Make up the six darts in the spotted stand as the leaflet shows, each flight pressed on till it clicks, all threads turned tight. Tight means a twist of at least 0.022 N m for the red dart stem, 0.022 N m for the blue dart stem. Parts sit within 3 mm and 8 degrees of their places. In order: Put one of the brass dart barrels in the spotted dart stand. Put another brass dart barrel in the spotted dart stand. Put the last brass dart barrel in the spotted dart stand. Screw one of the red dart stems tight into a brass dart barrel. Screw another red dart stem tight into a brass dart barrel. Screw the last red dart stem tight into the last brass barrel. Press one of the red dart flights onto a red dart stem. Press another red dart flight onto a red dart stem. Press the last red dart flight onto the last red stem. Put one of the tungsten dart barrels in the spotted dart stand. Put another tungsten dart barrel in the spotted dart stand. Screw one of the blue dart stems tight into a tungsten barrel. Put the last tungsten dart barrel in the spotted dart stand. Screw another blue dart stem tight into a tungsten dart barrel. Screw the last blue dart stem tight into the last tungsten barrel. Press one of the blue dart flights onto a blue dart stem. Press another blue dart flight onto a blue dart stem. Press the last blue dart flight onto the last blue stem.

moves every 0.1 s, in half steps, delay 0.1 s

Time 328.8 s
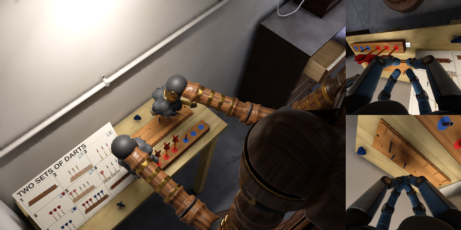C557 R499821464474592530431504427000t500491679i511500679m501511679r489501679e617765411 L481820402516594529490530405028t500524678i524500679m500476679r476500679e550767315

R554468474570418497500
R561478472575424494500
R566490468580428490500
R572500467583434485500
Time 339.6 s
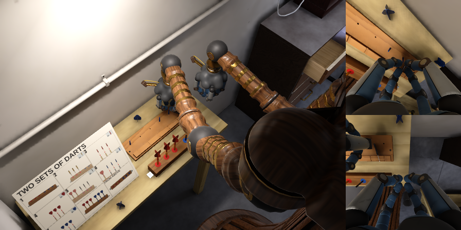C557 R550820486500600501600500500013t500484678i516500679m500517679r484500679e627765415 L507836480500600500436500577015t500517679i518500679m500482679r482500679e534743380

L503520492
L502528494
L499532494
L501528496
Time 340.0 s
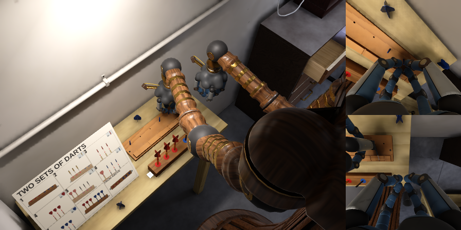C557 R550820486500600501600500500013t500484678i516500679m500517679r484500679e627765415 L507842479500600500436500577015t500517679i518500679m500482679r482500679e534742382

L501518496
L501508496
hold
hold
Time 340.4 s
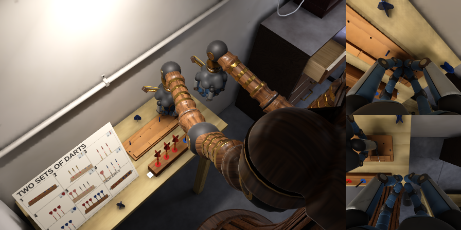C557 R550820486500600501600500500013t500484678i516500679m500517679r484500679e627765415 L507845479500600500436500577015t500517679i518500679m500482679r482500679e534742383

Lt500497500i497500500m500502500r502500500
Lt500495500i495500500m500505500r505500500
Lt500495500i494500500
R499498497 Lt500494500i494500500m500505500r505500500
Lt500494500i494500500m500505500r505500500
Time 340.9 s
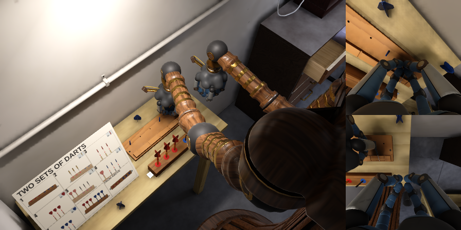C557 R550820486500600501600500500013t500484678i516500679m500517679r484500679e626765415 L507845479500600500436500577006t500512680i513500680m500487679r487500679e534742382

Lt500494499i493500499m500506500r506500500
Lm500507499r507500499
Lt500494497i492501495m500507496r505500497
Lt500492495i489500493m500511493r510500493
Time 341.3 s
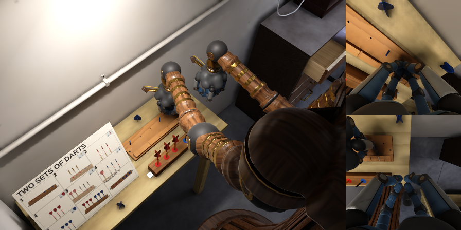C557 R550820486500600501600500500013t500484678i516500679m500517679r484500679e626765415 L507845479500600500436500577000t500509680i510500680m500489681r490500680e534742382

Lt500491495i488500493m500512492r511500492
Lt500492495
Rt500497501i503500500m500503500r497500500 L501494496
Rt500496501i504500500r496500500 L501482496i489499494
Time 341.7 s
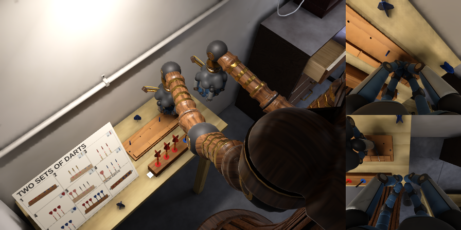C557 R550820486500600501600500500015t500483679i517500679m500517679r483500679e626765415 L507845479500600500436500577000t500508679i509500680m500489680r491500679e534742382

Rt500497500m500503500 L501468496500496500500
L501450488507478497500
L501438481515460493500
L502432472517446490500t500491494i486499491m500515490r513500492
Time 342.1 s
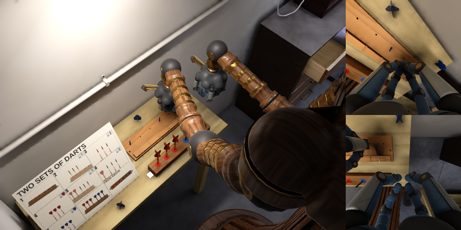C557 R550821486500600501600500500020t500480679i520500679m500520679r480500679e626765415 L508835477502600506425497566000t500508679i509500680m500489680r491500678e536749373

L503422468519432484500t500490494i485499490m500516489r514500491
R499498497 L504414466520422478500i485499491
R491502496500498500500 L503408463522414469500m500516490
R479508495498496499500 L503402461522408462500m500516491
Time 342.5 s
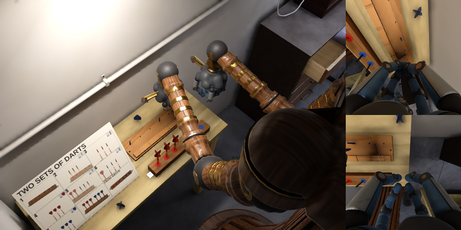C557 R549821486499600501600501500020t500480679i520500679m500520679r480500679e626765415 L509816471509596525401505514000t500507678i509500679m500489679r491500678e541758357

R457518492498494496500 L501402457521408456500
R435526492498490496500 L503406453519410452500
R419532487496486495500 L505424440517414444500
R408536485495484494500 L507446427516416438500
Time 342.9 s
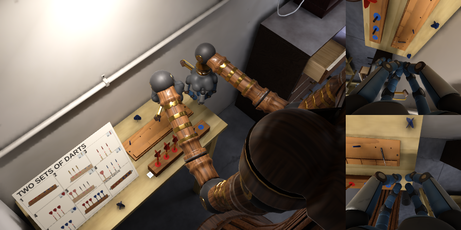C557 R536827484503600498600497508020t500480679i520500679m500520679r480500679e617762423 L510796462517587547422541453000t500507678i509500679m500489679r491500678e546764340

R408536485496484495500 L510468412514422434500
R417530486497486498500 L512488401512428433500
R429528487497488498500 L512500394512432430500i486498492m499516490r514498492
R448530491498490499500 L514502388511434425500e537498363
